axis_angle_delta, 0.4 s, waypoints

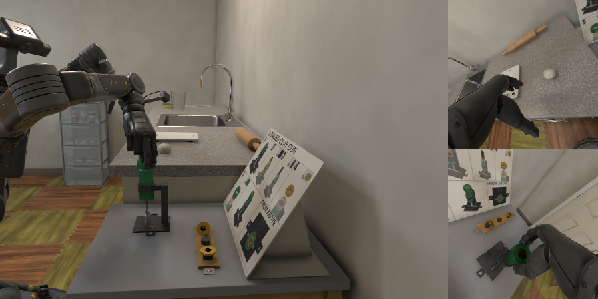R 399 -422 190, 1 -1 -100, 0 -100 1, 43, tips 13 15 124, 23 73 126, 6 72 125, -10 43 56, -22 42 51. L 436 -12 283, 0 0 -100, -100 0 0, 96, tips 15 12 123, 21 -106 124, 4 -106 125, -13 -107 122, -28 -104 102. Camera 157 -1300 437, 47 85 -23, 88 -48 3

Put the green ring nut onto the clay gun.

right position: 0.2 0.2 -0.1; rotation: 0.00 0.04 1.00 13.3; gripper: 4.9; thumb: -0.1 -0.4 0.0; index: 0.0 0.3 0.0; middle: 0.0 0.4 0.0; ring: 0.0 -0.1 0.1; little: 0.0 0.0 0.0
left position: 0.1 0.0 0.0; rotation: -0.48 0.53 0.70 0.1
